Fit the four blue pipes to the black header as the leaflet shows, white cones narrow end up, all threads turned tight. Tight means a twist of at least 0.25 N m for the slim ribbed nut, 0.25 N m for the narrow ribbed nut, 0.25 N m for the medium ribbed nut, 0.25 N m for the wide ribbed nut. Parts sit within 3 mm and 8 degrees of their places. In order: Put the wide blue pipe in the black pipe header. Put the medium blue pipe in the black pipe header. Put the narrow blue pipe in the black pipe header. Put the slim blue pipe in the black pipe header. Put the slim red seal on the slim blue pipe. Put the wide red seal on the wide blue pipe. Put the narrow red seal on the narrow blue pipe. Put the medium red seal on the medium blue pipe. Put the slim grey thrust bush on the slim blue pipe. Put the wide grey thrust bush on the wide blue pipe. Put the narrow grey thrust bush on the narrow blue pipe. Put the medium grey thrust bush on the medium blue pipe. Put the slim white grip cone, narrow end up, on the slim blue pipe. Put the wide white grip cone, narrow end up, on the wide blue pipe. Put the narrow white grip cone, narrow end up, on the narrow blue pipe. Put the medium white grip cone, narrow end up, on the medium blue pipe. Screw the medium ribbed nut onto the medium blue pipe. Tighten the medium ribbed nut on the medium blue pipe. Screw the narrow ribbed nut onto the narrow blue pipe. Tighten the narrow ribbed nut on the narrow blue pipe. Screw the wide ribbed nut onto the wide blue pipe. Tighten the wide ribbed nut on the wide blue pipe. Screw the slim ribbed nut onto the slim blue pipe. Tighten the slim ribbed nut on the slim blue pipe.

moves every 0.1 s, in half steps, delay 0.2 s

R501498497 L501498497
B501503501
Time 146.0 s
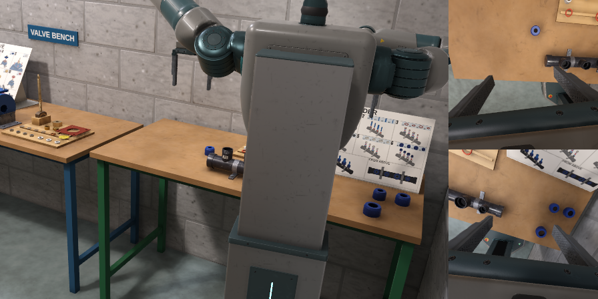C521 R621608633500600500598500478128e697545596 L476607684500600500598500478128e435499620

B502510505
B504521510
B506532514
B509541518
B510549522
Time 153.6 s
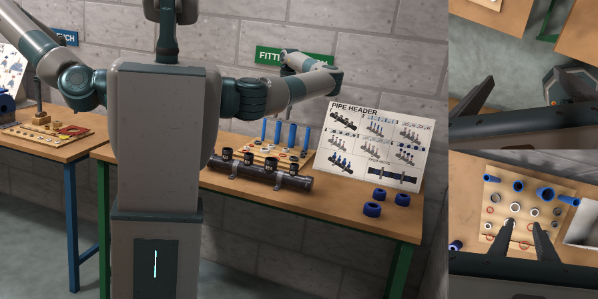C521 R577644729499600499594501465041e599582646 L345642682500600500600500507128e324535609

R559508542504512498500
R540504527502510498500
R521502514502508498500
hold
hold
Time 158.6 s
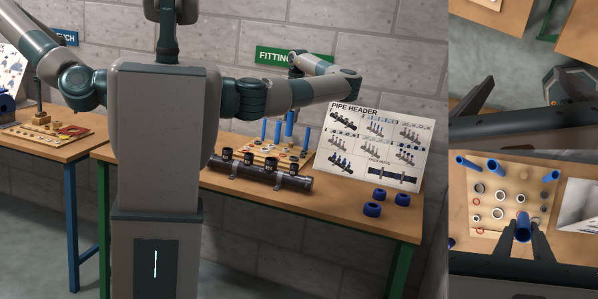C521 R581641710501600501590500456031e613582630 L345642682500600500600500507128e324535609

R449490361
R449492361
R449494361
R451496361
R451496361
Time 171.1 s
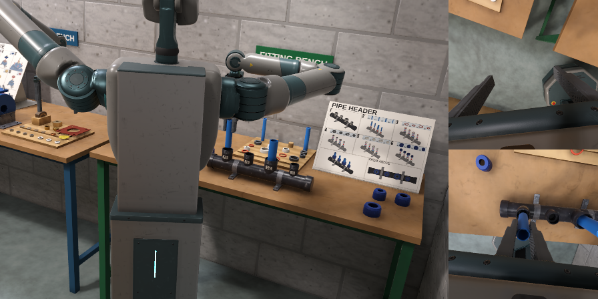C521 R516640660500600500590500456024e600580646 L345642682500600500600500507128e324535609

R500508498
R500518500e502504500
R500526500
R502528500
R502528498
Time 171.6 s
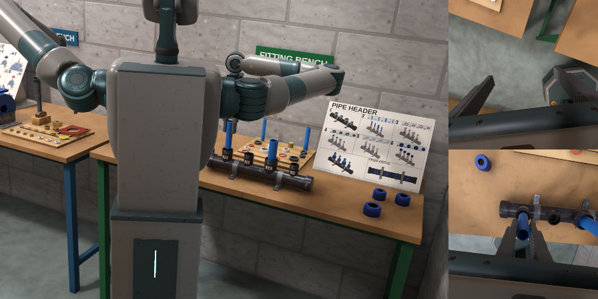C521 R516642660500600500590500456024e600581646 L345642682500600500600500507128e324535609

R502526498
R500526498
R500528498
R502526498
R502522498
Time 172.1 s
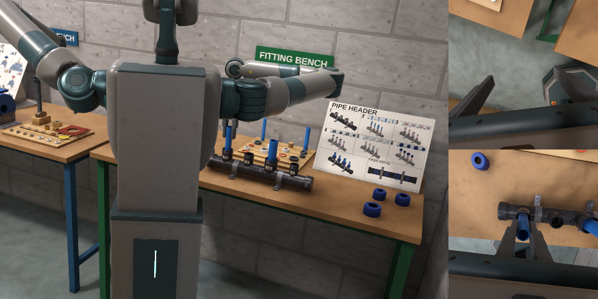C521 R516648660500600500590500456024e600583646 L345642682500600500600500507128e324535609

R502514498
R502510498
hold
hold
hold
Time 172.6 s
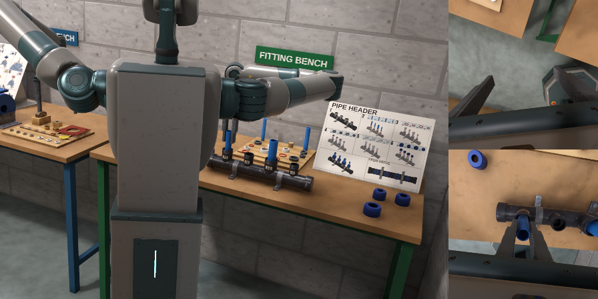C521 R516652660500600500590500456024e600586645 L345642682500600500600500507128e324535609

R500502498500500500517
hold
hold
R502500498
R502496498
R502484498
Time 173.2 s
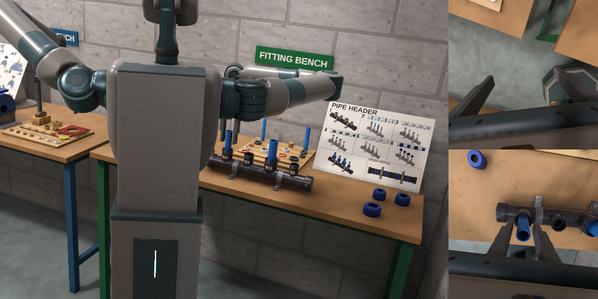C521 R516652660500600500590500456041e600586646 L345642682500600500600500507128e324535609

R500468498
R500438498500498500500
R502412500
R510402505500496500500
R523406516500496500500e511448485
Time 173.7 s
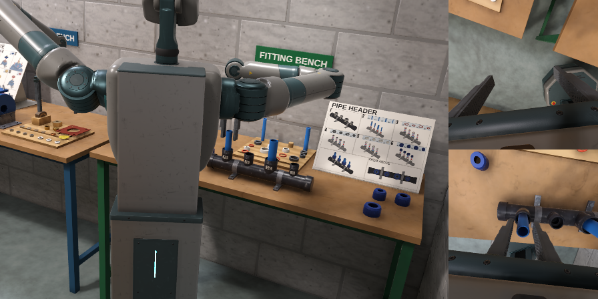C521 R517647660500600500590500456041e600584646 L345642682500600500600500507128e324535609

R551422536500496500500
R579440558500496500495
R602460575500496500500
R615474584500494500500
R621486587
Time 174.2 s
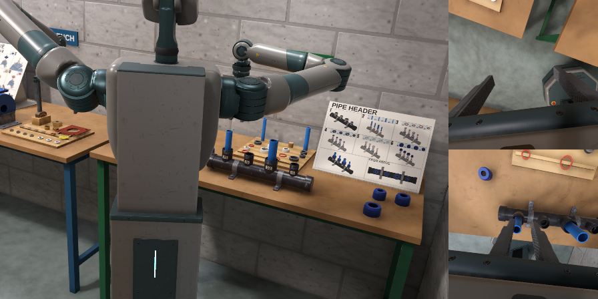C521 R525630667500600500591500458036e603575641 L345642682500600500600500507128e324535609

R621494589502494500500
R621502589502494498500e524506468
R621506589502494498500
R621510589502494498500
R621514591502494498500
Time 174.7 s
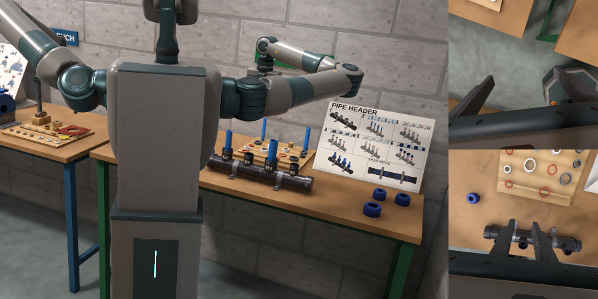C521 R548628685499600499593500462036e612577632 L345642682500600500600500507128e324535609

R621518591502494498500
R621520591502494498500
R619524589
R619528589502494498500
R617532587
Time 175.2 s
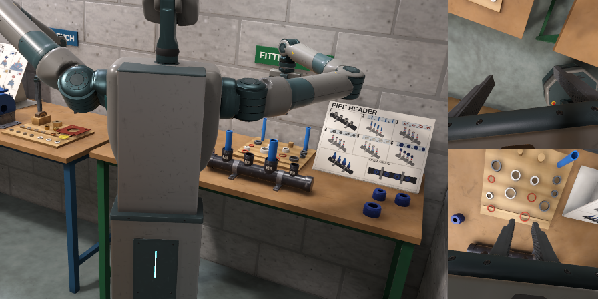C521 R572631704499600499594501466036e613579630 L345642682500600500600500507128e324535609

R617536587502494498500
R613542586
R609546582504496496500
R594550571504496496500
R575550559504496496500
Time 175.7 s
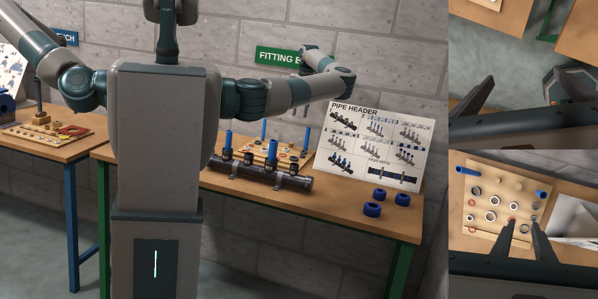C521 R597639723498600499595501469036e606582640 L345642682500600500600500507128e324535609

R549546538502496496500
R530536522502496496500
R513522509
R504510504502498498500
hold
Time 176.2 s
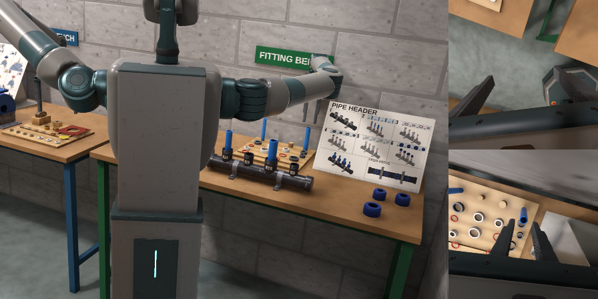C521 R607647732500600499596500472036e599584646 L345642682500600500600500507128e324535609

hold
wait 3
R498498496
hold
hold
hold
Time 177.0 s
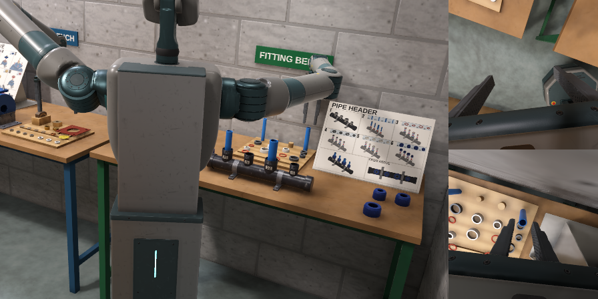C521 R607648732500600500596500472036e599585647 L345642682500600500600500507128e324535609

R498510496
R498524496
R498542496
R498554498
R498560498
R498558498
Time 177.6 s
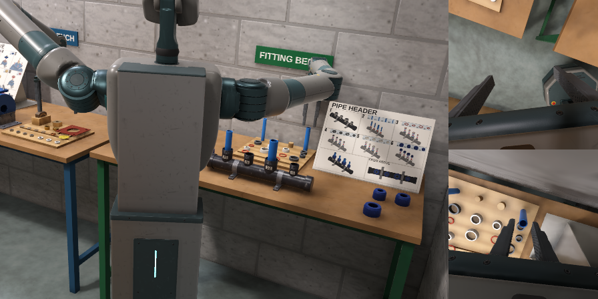C521 R607652732500600500596500472036e599586647 L345642682500600500600500507128e324535609

R500546498
R500536498
R500520498
R500512496
hold
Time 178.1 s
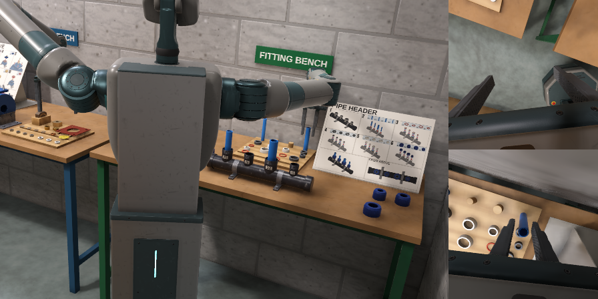C521 R607663732500600500596500472036e599591647 L345642682500600500600500507128e324535609

hold
R498498498
R498498498500500500464
hold
hold
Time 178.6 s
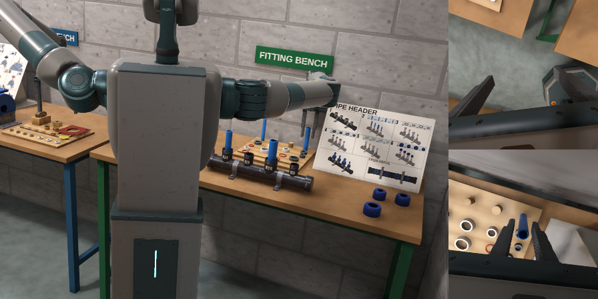C521 R607664732500600500596500472036e599592647 L345642682500600500600500507128e324535609

hold
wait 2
R500484498
R500468498e494480504
R500444498
R498428494
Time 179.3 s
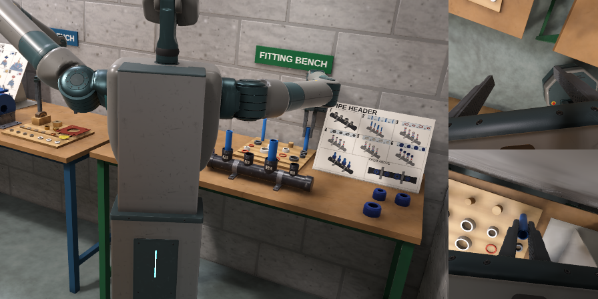C521 R607664732500600500596500472019e598592647 L345642682500600500600500507128e324535609

R489410485
R478398472
R456396449
R438406426
R421424408
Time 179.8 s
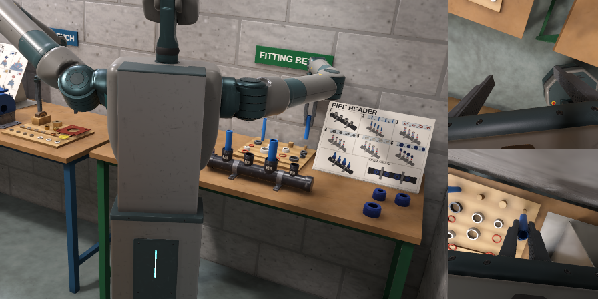C521 R605648730501600500596500472019e601585645 L345642682500600500600500507128e324535609

R410442395
R401460389
R399474385
R399486383
R397492381
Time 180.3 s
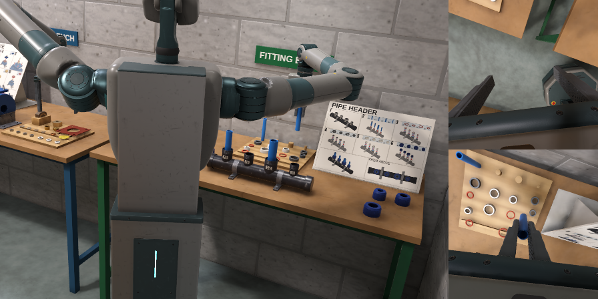C521 R589635712501600501596499472019e612580631 L345642682500600500600500507128e324535609

R397498381
R397504381e518500469
R397508383e514500475
R397510383e509498483
R397514383e505502492
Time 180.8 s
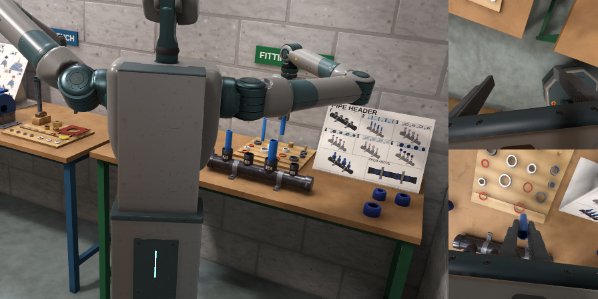C521 R570634689501600501596499472019e619581621 L345642682500600500600500507128e324535609

R397518383e498502502
R399520385e493502513
R403522389e491502519
R412518400
R425518415
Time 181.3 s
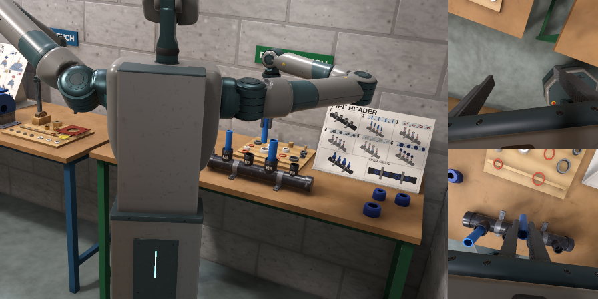C521 R550637666501600501596499472019e620581619 L345642682500600500600500507128e324535609

R445514436
R460510455
R478506474
hold
hold
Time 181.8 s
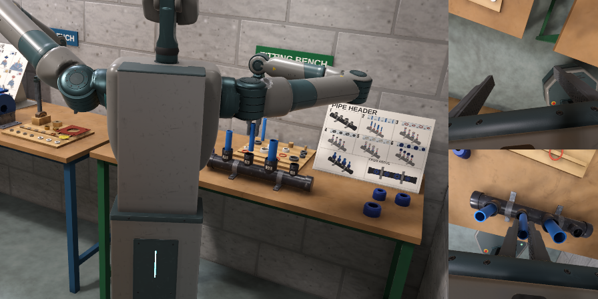C521 R538640652501600500596500472019e617581623 L345642682500600500600500507128e324535609

hold
R500498498
hold
R500504498
R500514498
R500524498
R500528498
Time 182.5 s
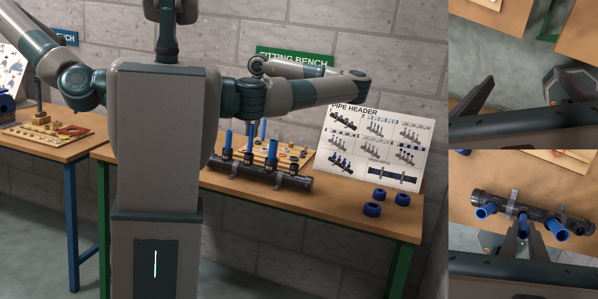C521 R537641651500600500596500472019e617581624 L345642682500600500600500507128e324535609

R500528498
R500526498
R500526498
R500528498
R500526498
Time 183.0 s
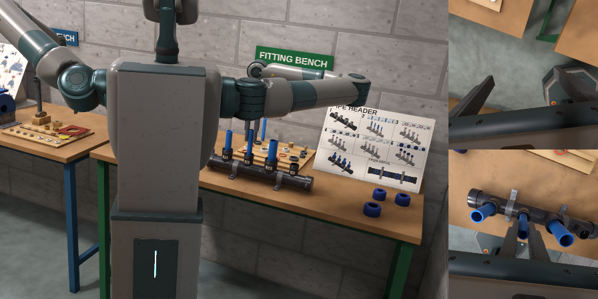C521 R537647651500600500596500472019e617584624 L345642682500600500600500507128e324535609

R500522500
R500518498
R500512498
hold
R502502498
